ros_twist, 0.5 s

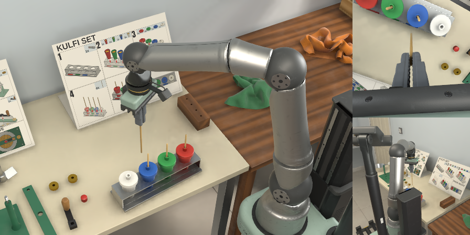R 329 -337 268, -1 1 -100, 87 50 0, 4. Base. Camera 759 550 1299, -37 -59 -72, -87 49 4

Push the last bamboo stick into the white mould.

twist: {linear: {x: 0.120, y: 0.088, z: -0.003}, angular: {x: 0.01, y: 0.00, z: 0.00}}
gripper: {position: 0.000}
cmd_vel: {linear: {x: 0.000, y: 0.000}, angular: {z: 0.000}}
